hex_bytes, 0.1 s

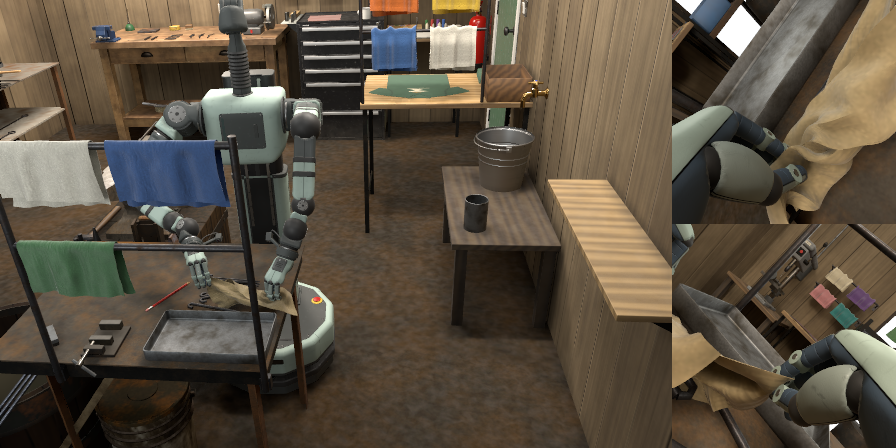R -416 934 1400, 26 84 -48, 20 -53 -83, 0, tips 11 44 100, 19 44 105, 3 44 104, -11 41 102. L -225 970 1383, -12 99 5, 41 1 91, 0, tips 14 -37 103, 15 -49 106, 3 -47 105, -10 -41 102. Base. Camera 1724, -2 47 88, 100 4 0

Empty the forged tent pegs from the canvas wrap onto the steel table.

800800800800800800FFF800800800800800800800800800800800800800800800800800800FF6800800800800800800800800800800800800800800800
